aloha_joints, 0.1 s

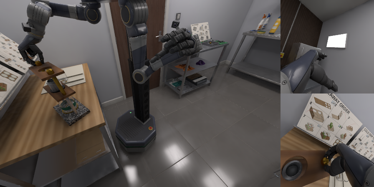R joints 33 100 -93 105 62 -92 101, 502 -142 1178, 0 -1 -100, 88 -48 1, 15, tips 8 31 123, 24 64 125, 6 58 124, -10 43 56, -22 42 51. L joints 88 11 20 113 101 -92 -10, 238 476 1281, 92 -28 -26, -38 -63 -68, 96, tips 15 12 123, 21 -106 124, 4 -106 125, -13 -107 122, -28 -104 102. Torso joints 744. Base. Camera 497 667 1385, -53 -58 -62, -71 70 -5
[1.541, 0.195, 0.342, 1.969, 1.766, -1.614, -0.180, 1.00, 0.015, 0.012, 0.123, 0.021, -0.106, 0.124, 0.004, -0.106, 0.125, -0.013, -0.107, 0.122, -0.028, -0.104, 0.102, 0.572, 1.744, -1.626, 1.831, 1.084, -1.605, 1.763, 0.15, 0.008, 0.031, 0.123, 0.024, 0.064, 0.125, 0.006, 0.058, 0.124, -0.010, 0.043, 0.056, -0.022, 0.042, 0.051, 0.744, 0.000, 0.000, 0.000]

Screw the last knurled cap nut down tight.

[1.540, 0.197, 0.341, 1.967, 1.764, -1.613, -0.180, 1.00, 0.015, 0.012, 0.123, 0.021, -0.106, 0.124, 0.004, -0.106, 0.125, -0.013, -0.107, 0.122, -0.028, -0.104, 0.102, 0.561, 1.739, -1.630, 1.824, 1.084, -1.601, 1.766, 0.22, 0.010, 0.027, 0.123, 0.024, 0.068, 0.125, 0.006, 0.062, 0.124, -0.010, 0.044, 0.055, -0.021, 0.041, 0.051, 0.743, 0.000, 0.000, 0.000]
